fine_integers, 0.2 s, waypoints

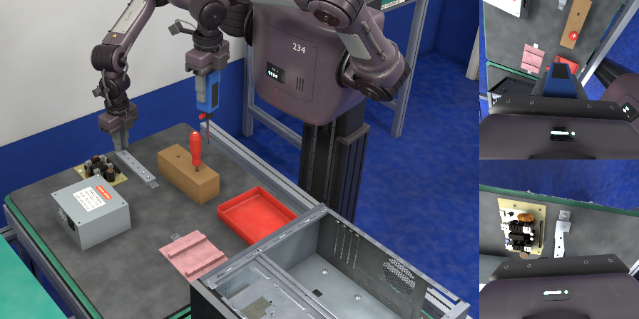R 348 -430 54, 0 0 -100, -99 -10 0, 17. L 318 -94 367, 2 1 -100, -99 -16 -2, 42. Base. Camera 1237 866 1183, -58 -54 -61, -69 72 2
34845,-42996,5382,23301,-21060,68,1681,31845,-9352,36720,-23805,20205,-123,4187,0,0,0

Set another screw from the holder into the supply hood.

33926,-43651,4282,23486,-20858,48,1681,31862,-9332,36811,-23807,20208,-130,3184,4,16,2
